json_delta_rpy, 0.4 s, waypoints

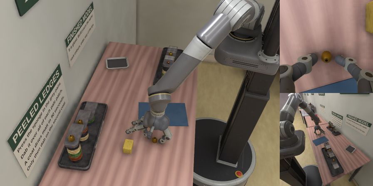R 336 517 27, 0 0 -100, 99 -10 0, 37, tips 0 -31 175, 30 124 157, 0 29 178, -30 122 159. Base. Camera 183 1253 1027, 22 -69 -69, -95 -32 2

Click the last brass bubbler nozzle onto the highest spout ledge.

{"arm": {"position": {"x": 0.1, "y": 0.4, "z": -2.3}, "rotation": {"roll": 0.1, "pitch": 0.0, "yaw": 0.0}, "grip": 0.21, "thumb": {"thumb_x": 0.0, "thumb_y": 3.0, "thumb_z": 0.0}, "index": {"index_x": 0.0, "index_y": -0.4, "index_z": 0.4}, "middle": {"middle_x": 0.0, "middle_y": -4.0, "middle_z": 0.0}, "ring": {"ring_x": 0.0, "ring_y": 3.0, "ring_z": -2.0}}}
